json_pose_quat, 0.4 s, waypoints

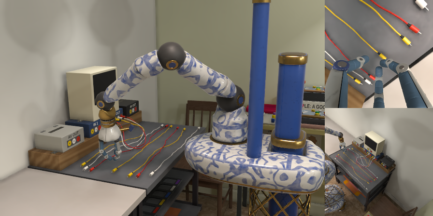R 500 190 66, 3 -17 -98, -16 97 -18, 22, tips 0 -34 147, 10 5 147, -10 6 146. Base. Camera -211 1329 608, 38 -89 -25, -92 -39 -2
{"arm": {"position": [0.500, 0.190, 0.066], "rotation": [0.007, -0.079, 0.993, -0.088], "gripper": 0.022, "thumb": [0.000, -0.034, 0.147], "index": [0.010, 0.005, 0.147], "middle": [-0.010, 0.006, 0.146]}, "base": [0.000, 0.000, 0.000]}

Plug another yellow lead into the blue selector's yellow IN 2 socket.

{"arm": {"position": [0.497, 0.169, 0.021], "rotation": [0.004, -0.044, 0.995, -0.088], "thumb": [0.000, -0.034, 0.146], "index": [0.010, 0.005, 0.146], "middle": [-0.010, 0.006, 0.147]}}
